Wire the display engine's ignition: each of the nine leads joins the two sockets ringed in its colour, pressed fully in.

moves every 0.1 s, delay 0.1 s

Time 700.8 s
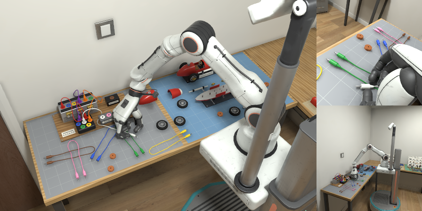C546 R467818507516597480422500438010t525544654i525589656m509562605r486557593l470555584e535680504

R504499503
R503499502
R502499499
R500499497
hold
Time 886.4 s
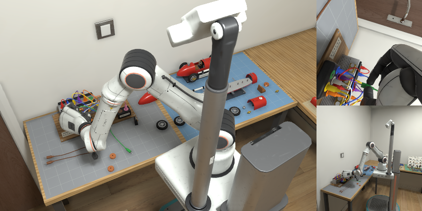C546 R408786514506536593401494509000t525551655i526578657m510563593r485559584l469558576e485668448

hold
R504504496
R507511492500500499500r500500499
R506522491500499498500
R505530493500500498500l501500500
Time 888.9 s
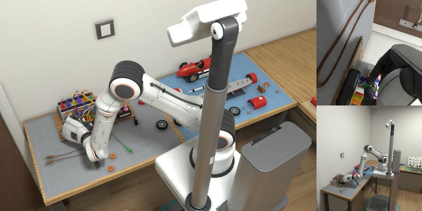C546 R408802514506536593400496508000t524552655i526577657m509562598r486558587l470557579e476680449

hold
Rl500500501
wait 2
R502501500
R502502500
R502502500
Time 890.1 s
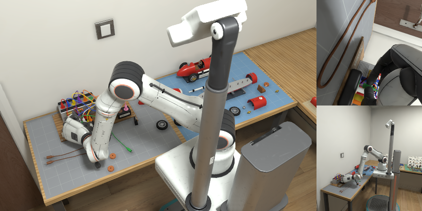C546 R408803514506536593400496508000t524552654i526577657m509562600r486558589l469556580e475680449

Rt502508497i502492496m500500499l501500499
hold
hold
Rt502509496i501490495m500500499r500501499l500500499
hold
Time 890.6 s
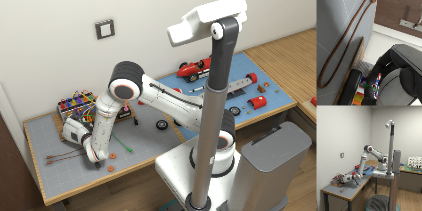C546 R408803514506536593400496508000t523552655i527577657m509562599r486558588l470556579e475680449

Rt502511495i501489494m500500498r500501498l500501499
R502501500
Rt503512494i503488493l501501499
hold
Rt503513494i503487492m500501499l501500499
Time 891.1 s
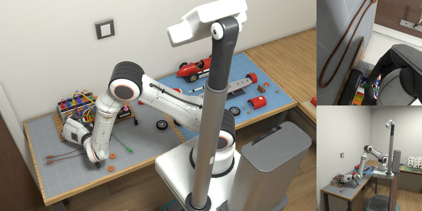C546 R408803514506536593400496508000t524552654i528577657m509562597r486559586l470557578e475680449

hold
Rt502514493i501486491m500500499r499500499l500500499
hold
Rt503515493i502485491m500500499r500500498l500500499
hold
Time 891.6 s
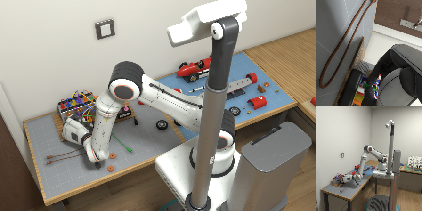C546 R408803514506536593400496508000t523552654i526577657m509562595r486559585l469557577e475681449

Rt503517492i503484490m500500498r500501499l501500499
R502501500
Rt503518491i501482489r499501499
hold
Rt505518491i497480488m500501499l500501499
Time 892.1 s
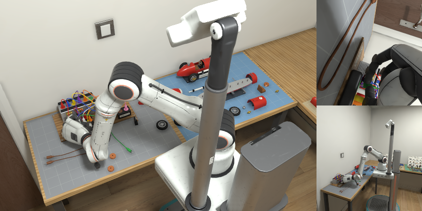C546 R408804514506536593400496508000t521554654i528578658m509562594r486559583l469557576e475681449

Rt505519490i502479486r500501498
Rt504517491i503481488m500501497r500501497l500501498
R501500500t504513493i503485491m500501496r500501497l500501497
R502501500500500502500t504512494i502486492r500501497
R502504500500500503500t504513493i502484491
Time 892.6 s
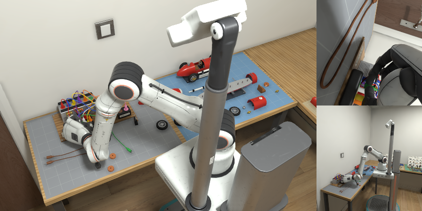C546 R408804514505536593400495508000t522553655i527578658m509564589r486561580l468559573e475681449

R502506499t504516492i502482490
R502507499500501502500t505518490i502480487
R504508500500501502500t505521489i500478485
R503507501501500502500t505523487i504475483
R502507500t506524486i506474482
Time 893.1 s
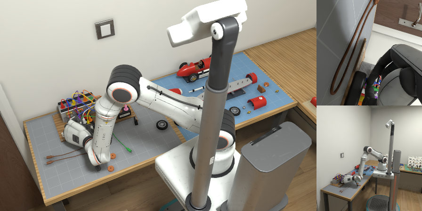C546 R408807513504536593401491508000t522554655i526578659m509564589r486561579l468559572e473684449

R502508500t506525486
Ri506473482
R503507501499500500500
hold
hold
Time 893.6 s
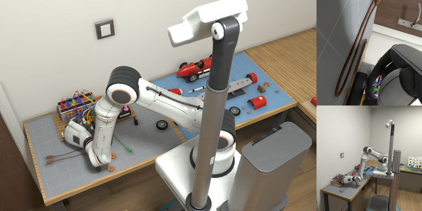C546 R408807513504536593401490508000t521554655i526578659m509564589r486561579l468559572e473685449

hold
R504507500
hold
R505506500
R506506500
hold
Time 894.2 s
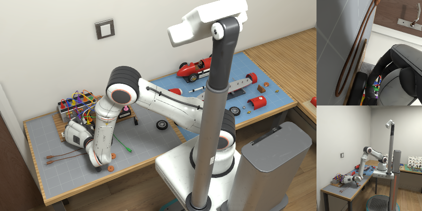C546 R408807513504536593401490508000t521554655i526578659m509564589r486561579l468559572e473685449

hold
R505506502
R504506503
R502507503
R501507502
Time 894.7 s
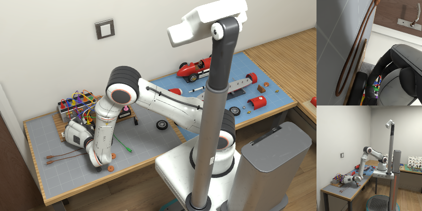C546 R408807513504536593401490508000t522554655i526578659m509564589r486561579l468559572e473685449

R501507500
R501507499
R502507498
R504507498t506526484
R504507500
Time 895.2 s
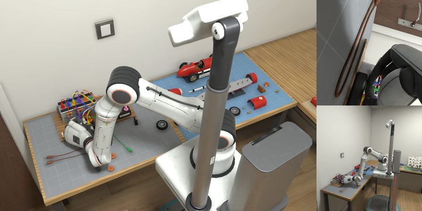C546 R408807513504536593401490508000t522554655i526578659m509564589r486561579l468559572e473685449

R504507501
hold
hold
R502503500t506523486i505476483m500500501r500500501l501499501
R501500500t504511493i502489491m500500503r500497504l500500504
Rt503496499i500505496m500498509r500497508l502496507
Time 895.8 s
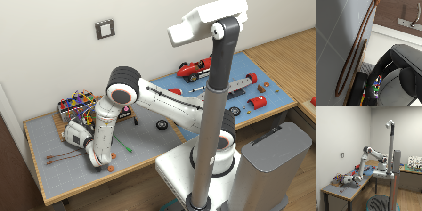C546 R408807513504536593401490508000t522554655i526578659m509564589r486561580l469559573e473685449

R501499500t502491501i499511498m500498514r500497512l501497510
Rt503490501i499512499
Rt502490501i499508501m499500507r500500506l501500505
R502499500i500502501m499500503l501500502
Rt502496500
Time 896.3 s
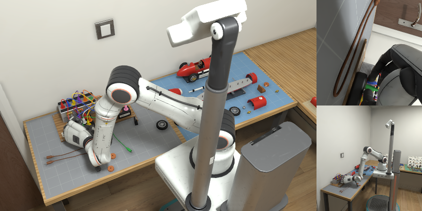C546 R408807513504536593401491508011t524544655i525590656m509562604r486557593l470556584e473684449

Ri500499500m500500501
hold
Rt502500500
hold
R501499500t502501501
R500493501499500496500t502502501
R500486501499500491500
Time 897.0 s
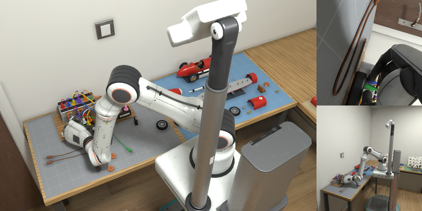C546 R408805514506537593400495508011t526543655i525589657m509561605r486557593l470556584e474683449

R500485502499500494500t500502500
R500488501t499501500
R501493501
R501497500500500500500t499501500
hold
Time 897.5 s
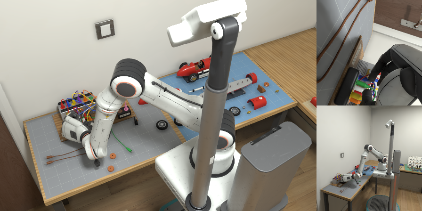C546 R408801514507537593400499508009t525545655i525589657m509561605r486557593l470556584e477678449

hold
R501500500t499505500i500495500
R501501500t500505498i501494498m500500499r500500499l500500499
R501501500t500501500i500498500m500500501r500500501l500500501
Rt500501499i500497499m500501500r499500500l501500500
Rt501509496i501490496m500501497r500500497l500500498
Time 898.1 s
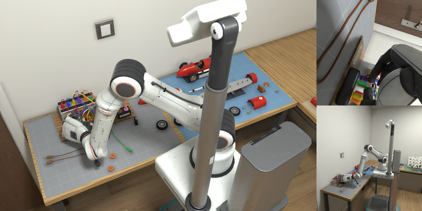C546 R408802514507537593400499508004t525548654i525586656m509561605r486557594l470555585e477678449

Rt500499500i500499500m500501500r500499500l501500500
Rt501506498i501494498m500500499r500500498l500500498
Rt499496503i499505503m500500503r500500502l500500501
Rt500499502i500501502l500500501
Ri500498502
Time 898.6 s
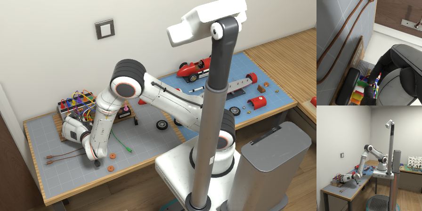C546 R408802514507537593400499508000t524551654i526583656m509562605r486557593l470555584e477678449

Rt500499500
Ri500495500
Ri501495500
Ri501495500
Rt500502500i500498499
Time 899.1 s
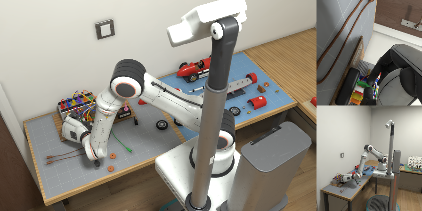C546 R408802514507537593400499508000t524550654i527576658m509562605r486557594l470555585e477678449

Rt500505498i500496497m500500498r500500498l500500499
Rt500506498m500500497r500501497l500500498
Rm500500497l500501497
Ri501496498m500500497r500501497l501501497
Rt501505498i501495497m500500497r500500497l501501497
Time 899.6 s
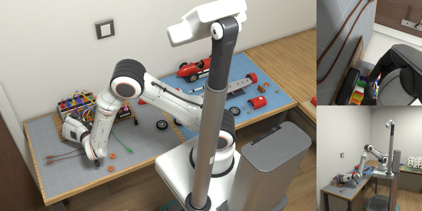C546 R408802514507537593400499508000t524552654i526576657m509562602r486558590l469556582e477678449

Rt501506498i501494497m500500497
Rm500500497r500500498l500500498
R501501499t501507497i501493496
R502502499t501508497i502492496m500500498r500501498
R502504499t501509496
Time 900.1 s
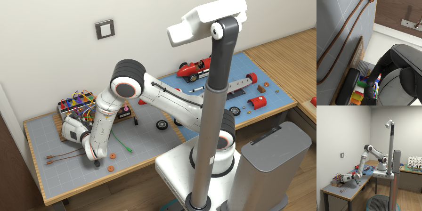C546 R408802514507537593400499508000t524552654i526576657m509562598r486558587l469556579e477679449

R503505500i502491495l501500499
R503507500t502510496i501490495
R503508499i502489494m500500499
R503508499t503511495
R504509499t503512494i502488493l500501499
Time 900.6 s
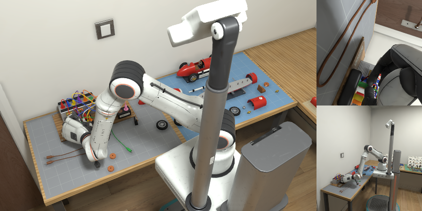C546 R408803514507537593400499508000t522553655i527576657m509562597r486558586l470557578e476680449

R504510499
R504510500t505513494i503486493m500500499r499500499
R505510500
R505509500t507515493i503485492r500501499
hold
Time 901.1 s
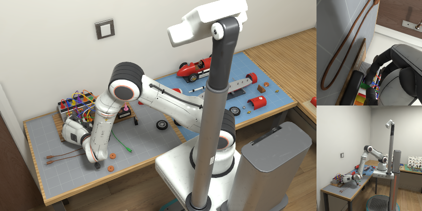C546 R407805513507537593400498508000t518552655i534576658m509562596r486559585l469557577e475681448

R505508501t508517492i495484490m500500499r500501499l501500499
hold
Rt508519489i494488493m500500498r500500498
hold
Rt510520489i498485492l500500499
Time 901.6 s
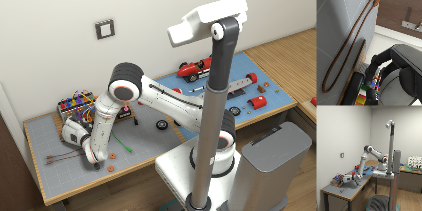C546 R407806512507538592400498508000t519551657i528575656m509562594r486559584l470557576e475682448

Rt508521488i502482490
R502500502t506516491i502492495m500500501r499500500
R498497500t504505496i500503500m500500503r500499503l500499502
R497496499t503494500i498516503m499500510r500499506l500499505
R498496499t502491502i497519504r500499505
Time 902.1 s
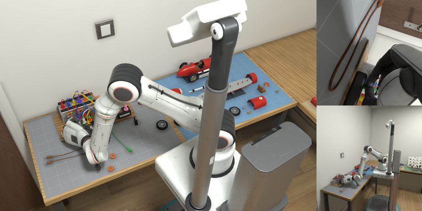C546 R408806512508537593400499508000t524553654i527573653m509562597r486558586l469557578e475682448

Rt501491502i497516504m499500507
R501498500t500495500m500500503r500500503l501500502
Rm500500502r500500503l501500502
Rr500500503l501500502
Rr500500503l500500502
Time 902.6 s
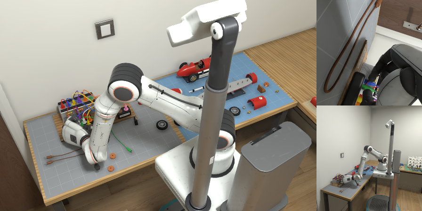C546 R407806512507537593400499508010t524544654i525589657m509562605r486558592l470556583e475681448

Rr500499502
Rl500499502
Rl501499501
hold
R501493499
R501485496
R500480486500498501500
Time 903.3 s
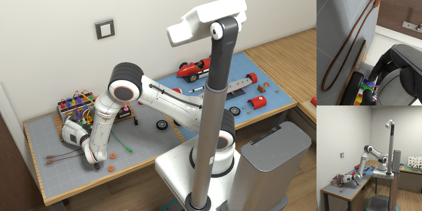C546 R407803511507537593400499508010t525544654i525589657m509562605r486557594l470555584e476679447

R500479472499496503500
R506482472496490506500
R514487482491484509500
R521492492486482510500
R525495495482483511500
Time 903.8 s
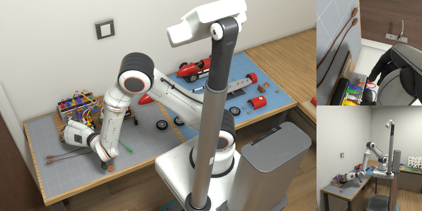C546 R411795500482548586402486487010t525544654i525589657m509562605r486557594l470555584e487666448

R527498496478485510500
R528499497476488509500
R529500498475490508500
R528501498474492506500
R529502499473493505500
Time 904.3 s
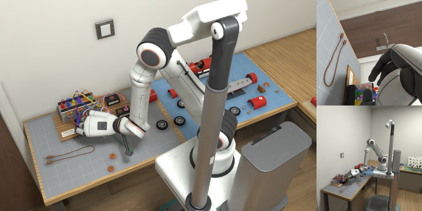C546 R424796496456573552410463477010t525544654i525589657m509562605r486557594l470555584e502658465

R528503500473493504500
R528504500473492502500
R528505501473492500500
R527505502474490498500
R526506502476488496500
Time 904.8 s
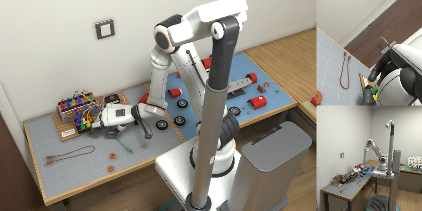C546 R438799493450586505414451484010t525544654i525589657m509562605r486557594l470555584e514659482

R525507501479486493500
R523508501482484491500
R521508501486482488500
R518507501491479485500
R515507500495478483500
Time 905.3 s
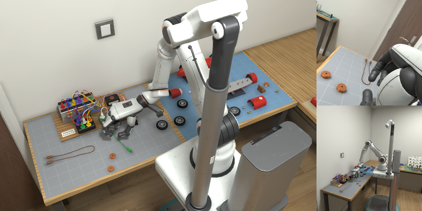C546 R451803491472590466413461470010t525544654i525589657m509562605r486557594l470555584e517665493

R511507499499478482500
R508507498502478482500
R505507498505479482500
R503507498507482484500
R501505499507486487500
